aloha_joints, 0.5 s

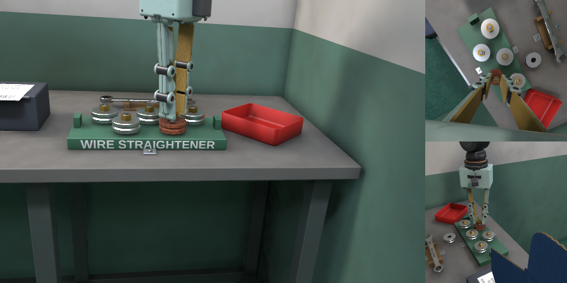R joints -27 54 81 0 45 64, 845 421 82, 0 0 -100, 60 80 0, 27. Torso joints 153. Camera 789 -317 307, 17 91 -37, 99 -16 7
[-0.477, 0.950, 1.412, 0.001, 0.780, 1.123, 0.16, 0.153]

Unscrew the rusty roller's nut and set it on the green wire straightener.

[-0.477, 0.950, 1.411, 0.000, 0.780, 1.964, 0.15, 0.153]
